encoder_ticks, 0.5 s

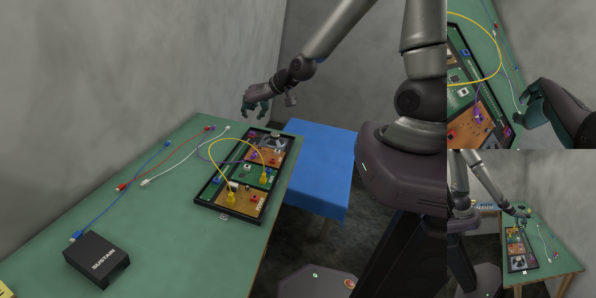R joints 55 26 31 130 12 -18 -61, 456 -182 186, 10 -40 -91, 99 16 4, 16, tips 15 25 125, 15 69 126, 6 43 75, -10 40 66, -21 39 60. Torso joints 801. Base. Camera 362 635 557, 19 -82 -53, -97 -25 4
2673,2349,2406,3529,2182,1839,1349,16,15,25,125,15,69,126,6,43,75,-10,40,66,-21,39,60,801,0,0,2048

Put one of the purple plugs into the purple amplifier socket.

2310,2403,2214,3491,2844,1618,1208,16,16,25,125,15,69,126,6,43,74,-10,40,66,-21,39,59,801,0,0,2048
